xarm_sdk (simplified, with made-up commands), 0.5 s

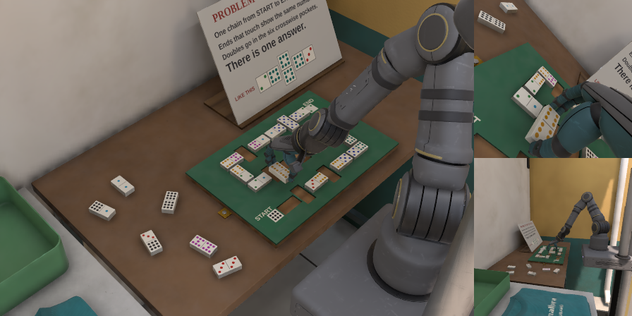R 426 -73 66, -1 0 -100, 100 -6 -1, 49, tips 13 9 105, 17 70 105, 3 70 105. Base. Camera -162 646 1017, 51 -50 -70, -70 -71 0
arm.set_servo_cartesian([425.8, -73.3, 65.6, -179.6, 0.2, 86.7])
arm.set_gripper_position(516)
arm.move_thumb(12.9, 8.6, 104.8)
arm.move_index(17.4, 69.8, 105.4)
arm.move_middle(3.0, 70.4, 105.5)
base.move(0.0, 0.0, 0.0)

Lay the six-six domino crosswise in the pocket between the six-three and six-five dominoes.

arm.set_servo_cartesian([374.6, -172.5, 59.3, -179.6, 0.2, 88.9])
arm.set_gripper_position(360)
arm.move_thumb(13.7, 25.6, 102.8)
arm.move_index(17.7, 57.3, 104.2)
arm.move_middle(3.2, 64.3, 104.7)
base.move(-0.2, 0.1, 0.0)
